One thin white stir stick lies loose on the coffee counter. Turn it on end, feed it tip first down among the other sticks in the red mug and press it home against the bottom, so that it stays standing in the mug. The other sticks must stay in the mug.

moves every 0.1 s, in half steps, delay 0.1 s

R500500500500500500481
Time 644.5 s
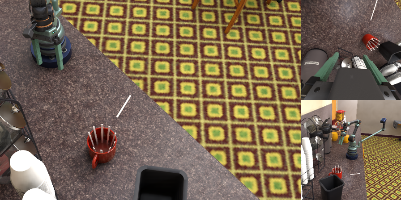C558 R438785459509591460588474461080

R504502499501506497500
R509508495504516492479
R519518489507532485500
R533528484513550476493
R542538481515562471500
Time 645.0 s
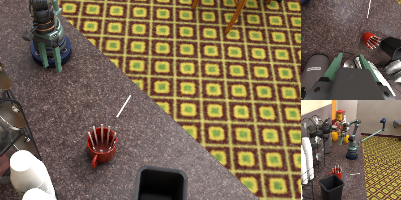C558 R441788457510592462578469446048

R548544480517568470494
R553546481517572470500
R555548482518572472493
R558552483518572474500
R560554485518574474494
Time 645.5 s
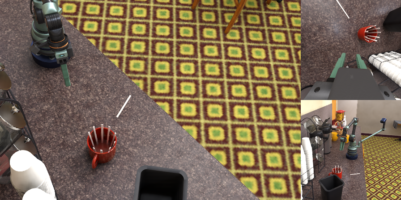C558 R453800452512595470522468408035

R564556488519576476500
R564558490520576478494
R564560494521574482500
R564562496519576482500
R565564498518576485500
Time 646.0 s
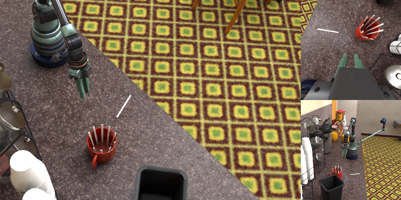C558 R469815448512597479454487412023

R563566498519576487500
R562568501519578489500
R561568504518578491500
R558570507517578494500
R553572506518578498500
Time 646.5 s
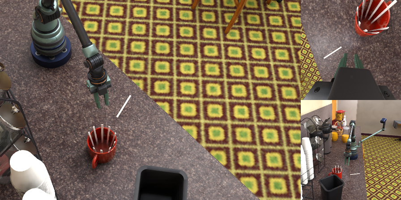C558 R485833448510599488407504462023

R547572506517578500500
R541570507515576501500
R532564506511568502500
R523554504510556505500
R511538502508542504500
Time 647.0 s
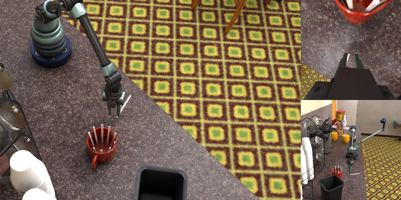C558 R496851450502600497404503527023

R505524502503528503500
R503512501503514501500
R502506499
hold
hold
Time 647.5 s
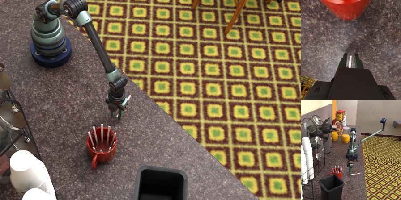C558 R497856450500600500410500544023

hold
R500502500
R500506500500502500500
R500510500
R500512500
R500512500499500498500
R500510500
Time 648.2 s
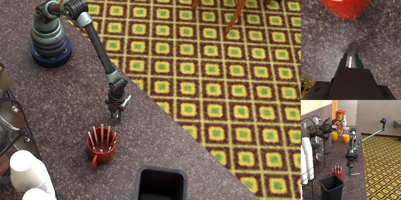C558 R497858450500600500410500545023

R501508502
R500506500500500500500
R500506500
R500500500
hold
hold
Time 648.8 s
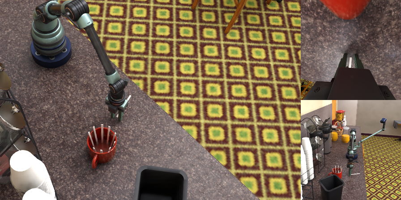C558 R497859450500600500410500545023

hold
hold
hold
R500500500500500500478
hold
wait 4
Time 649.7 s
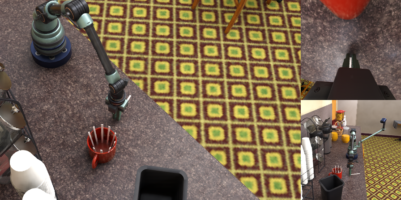C558 R497859450500600500411500545007

R499498498
R502490495497498497500
R505476492494494494500
R511454483488488491500
R515432476483482487500
R518414466477478483500
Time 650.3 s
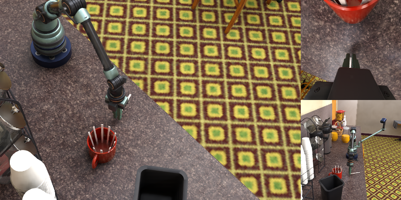C558 R498852447506600494408508539007

R515404459470474481500
R513400453465472481500
R510400452462472482500
R505404449458474483500
R501408449457474486500
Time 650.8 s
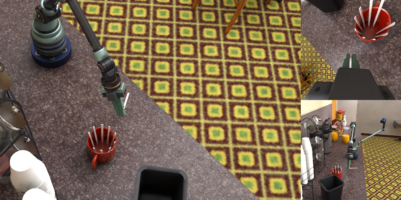C558 R502827436527591469406531510007

R498414448454476489500
R496420448452478490500
R492428450450482492500
R488434449451484494500
R486440450451486499500
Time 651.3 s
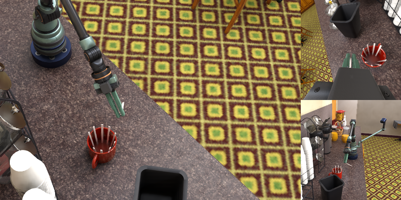C558 R501806423544568441410537475007

R484446450449488499500
R483454453448490502500
R479462454448492504500
R479472454449496506500
R478478457451498505500
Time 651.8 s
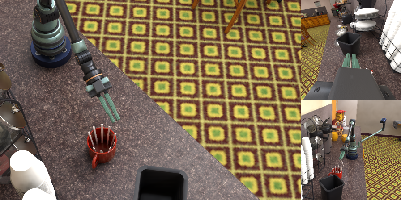C558 R497793411550536422414518453007

R479488465457500505500
R482494474465502504500
R489500481476502504500
R493500488486502503500
R496500495494500500500
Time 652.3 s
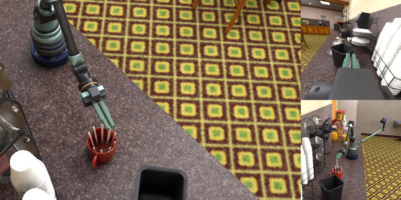C558 R493792403549513414413499450007

hold
R500500500500500500500
hold
R500500500
R500510500
R500522500
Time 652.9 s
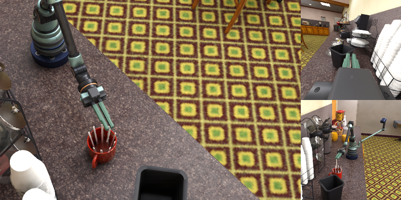C558 R493792403549511414413498451007

R500540500499500498500
R501556502
R499566503
R497570503
R496570501
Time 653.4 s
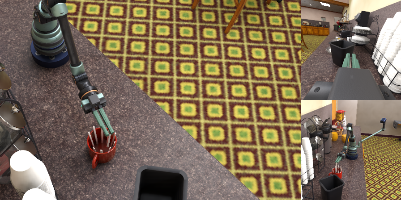C558 R493805403549510413413499451007

R496568501
R498560501
R498552501
R498542501
R499534503
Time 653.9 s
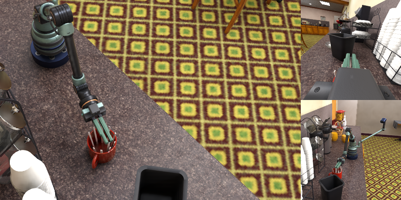C558 R492821403549510413413499451007

R498522501
R498514501
hold
hold
hold
